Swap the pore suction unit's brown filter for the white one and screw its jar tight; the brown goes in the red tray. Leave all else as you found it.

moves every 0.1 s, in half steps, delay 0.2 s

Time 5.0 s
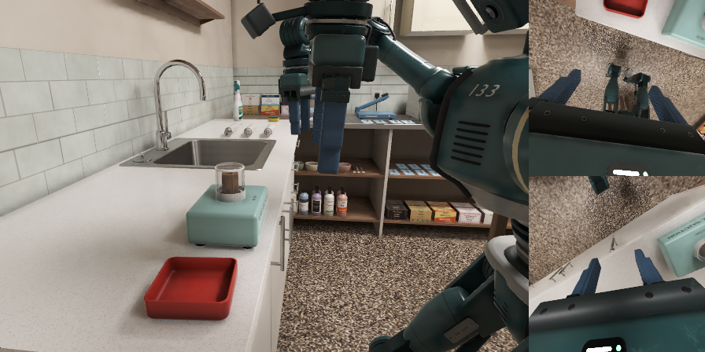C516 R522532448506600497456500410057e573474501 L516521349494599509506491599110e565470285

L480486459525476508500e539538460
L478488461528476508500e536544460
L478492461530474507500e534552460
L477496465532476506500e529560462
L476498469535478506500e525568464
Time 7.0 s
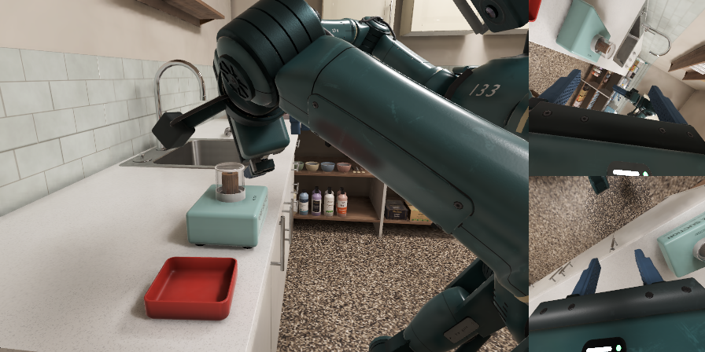C516 R522532448506600497456500410057e573474501 L490516366484539591474410534110e552529275

L501542582464548524500e419464581
L503540574458548528500e428458586
L505536562456546528500e439446585
Re500496500 L506532552456544528500e452436582
L502526538456542528500e461432580
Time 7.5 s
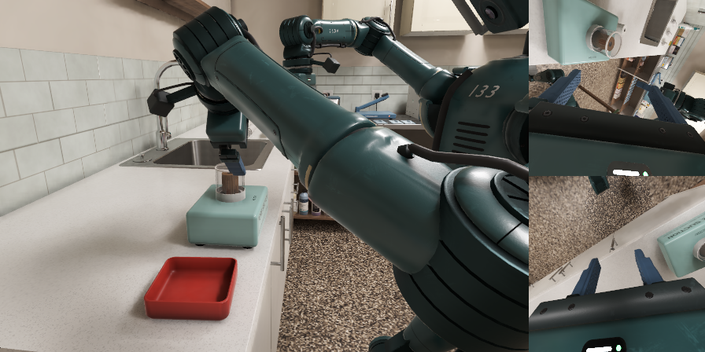C516 R522532448506600497456500410057e573474501 L490524390509561579509421560110e530523296

L498516527455538525500e472434576
L496508517457534524500e482434571
L494502510459530520500e490436568
L492496504462526520500e498440558
L493492499465520517500e502446554
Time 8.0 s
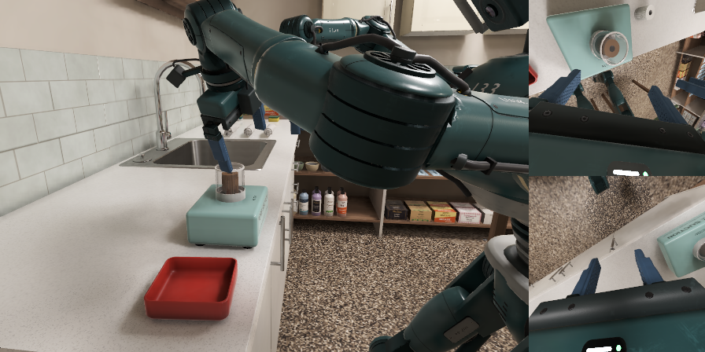C516 R522532448506600497456500410057e573474501 L490530400514589542550457575110e520506316

L493488496467518517500e504452548
L492486494473514514500e505462541
L492486494477510512500e507466532
L492488494482508509500e506474526
L497490497488506505500e506482518
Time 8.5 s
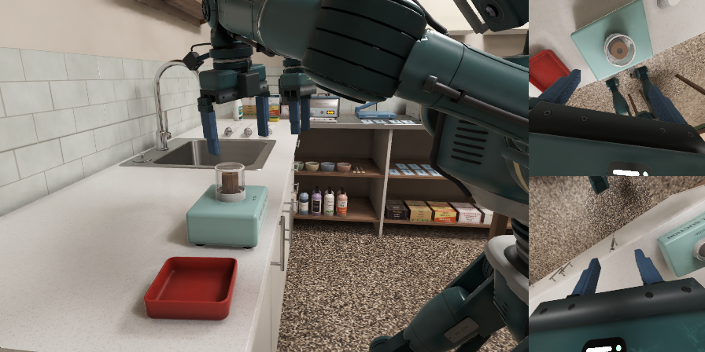C516 R522532448506600497456500410057e573474501 L488528400505599511569489572110e521492330

L498494499492502504500
L498498499
hold
hold
hold
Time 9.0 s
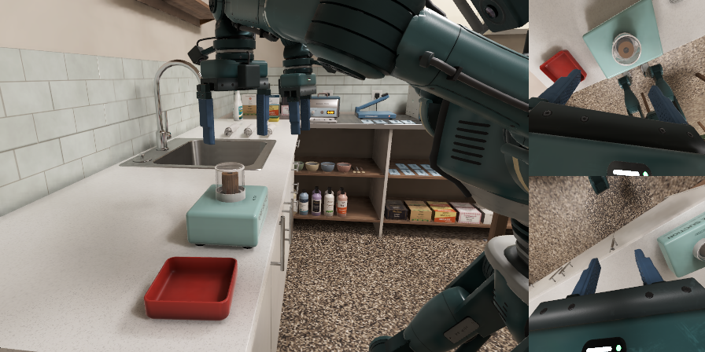C516 R522532448506600497456500410057e573474501 L487525399500600500572500570110e522488334

L494514513500500500470
L487530525
L481552539
L479568540
L485576530
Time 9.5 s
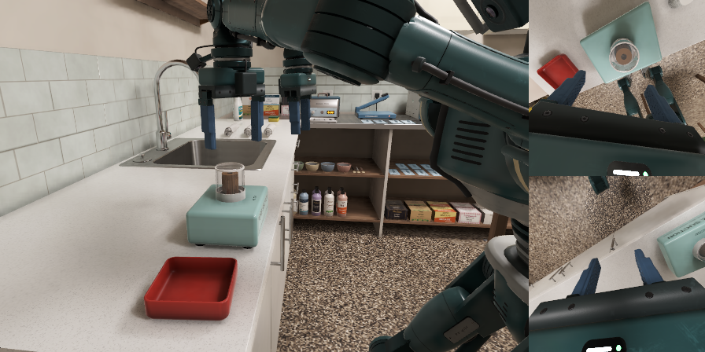C516 R522532448506600497456500410057e573474501 L485530402500600500572500570091e521489337

L493574515
L499560504
L500546500501500498500
L501526498
hold
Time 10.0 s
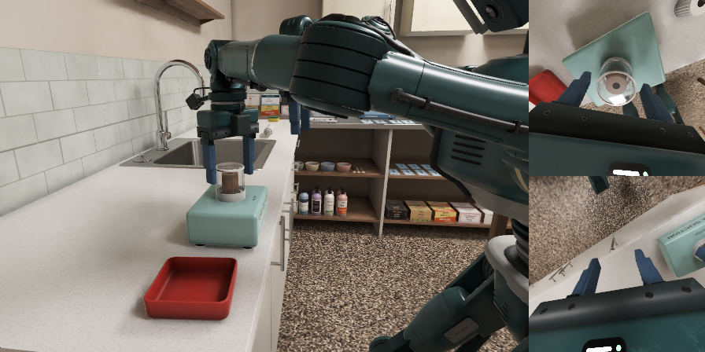C516 R522532448506600497456500410057e573474501 L483547408500600500572500570080e519498342

L500500500
L500500500500500500460
L500500500500500500460
L500500500500500500460
L500500500500500500460
